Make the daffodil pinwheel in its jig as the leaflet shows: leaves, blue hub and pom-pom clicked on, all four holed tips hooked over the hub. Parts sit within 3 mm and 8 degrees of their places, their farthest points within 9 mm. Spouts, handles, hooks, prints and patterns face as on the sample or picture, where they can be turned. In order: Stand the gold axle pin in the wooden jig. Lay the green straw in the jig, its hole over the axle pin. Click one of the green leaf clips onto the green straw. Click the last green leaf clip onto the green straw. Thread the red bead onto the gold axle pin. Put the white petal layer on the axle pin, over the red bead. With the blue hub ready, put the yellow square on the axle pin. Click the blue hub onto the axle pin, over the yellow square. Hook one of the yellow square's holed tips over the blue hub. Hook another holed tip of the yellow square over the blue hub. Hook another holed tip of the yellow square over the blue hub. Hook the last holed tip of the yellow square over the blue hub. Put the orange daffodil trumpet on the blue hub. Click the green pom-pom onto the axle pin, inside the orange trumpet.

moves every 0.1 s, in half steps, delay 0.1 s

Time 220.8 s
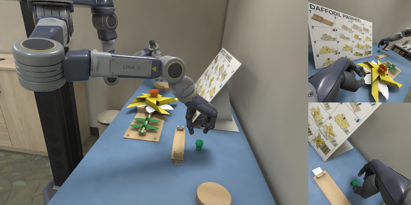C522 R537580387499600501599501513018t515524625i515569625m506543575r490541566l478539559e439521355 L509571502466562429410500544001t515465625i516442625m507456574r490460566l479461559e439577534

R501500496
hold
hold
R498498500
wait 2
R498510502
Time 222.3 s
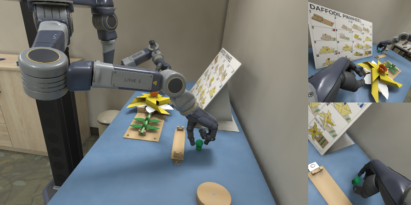C522 R538589386500600500599500512018t515524625i515569625m506543575r490541566l478539559e439526357 L509571502466562429410500544001t515465625i516442625m507456574r490460566l479461559e439577534

R498498500i500496500
Rt500506500i500496500
Rt500505500i500496500
Rt500500499i500498500
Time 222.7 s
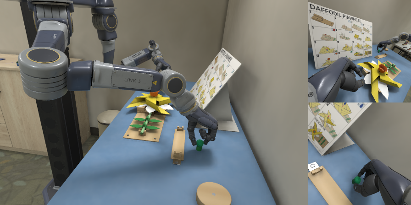C522 R538589386500600500599500512011t515529625i516566625m506543575r490541566l478539559e439526357 L509571502466562429410500544001t515465625i516442625m507456574r490460566l479461559e439577534

Rt500504499i500496499m500500499r500500499l501500499
Rm500500497r500500497l501500498
Rt500505499i500496499l501500497
Rm500500497r500500497
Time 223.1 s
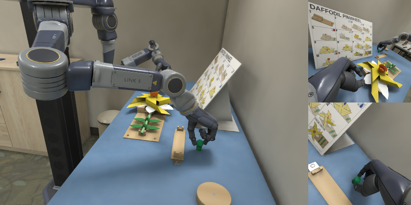C522 R538589386500600500599500512009t515530624i515565625m506543573r490541565l479539559e439526357 L509571502466562429410500544001t515465625i516442625m507456574r490460566l479461559e439577534

Rm500500497r500500497l500501498
Rm500500497r500501498
R498496502
R498488502e504488497
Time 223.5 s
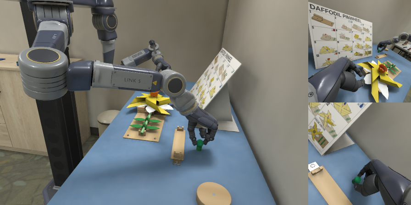C522 R538589386500600500599500512008t515531624i515565625m507544569r490541562l479540556e439526357 L509571502466562429410500544001t515465625i516442625m507456574r490460566l479461559e439577534

R498476500
R498454500
R498432502
R492416514e502456489
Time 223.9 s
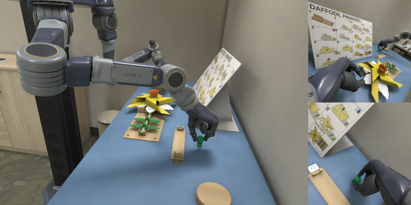C522 R538584386500600500599500512008t515531624i515565625m507544569r490541561l479540555e439523356 L509571502466562429410500544001t515465625i516442625m507456574r490460566l479461559e439577534

R485412529e502450489
R474430556500498500500e503462493
R462456580500496500500e504478497
R458478591500494500500e511490502
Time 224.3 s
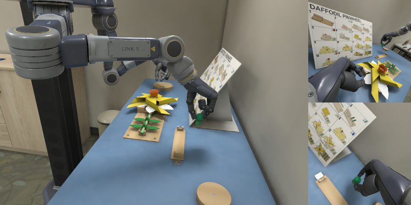C522 R535566392500600500599500513008t515531624i515564625m507543569r490541561l479540555e439514353 L509571502466562429410500544001t515465625i516442625m507456574r490460566l479461559e439577534

R457490596500494500500e519492505
R455498596500496500500
R455500598500496502500
R455502598500494502500
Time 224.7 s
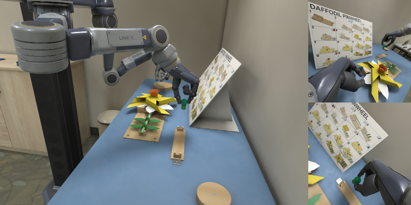C522 R524563416500600500599500517008t515531624i515564625m507543569r490541561l479540555e444513355 L509571502466561429410500544001t515465625i516442625m507456574r490460566l479461559e439578534

R453502596500494500500e547506522
R453500596500496500500e556504528
R455500596500496500500e564510537
R455502596500494500500e567514544
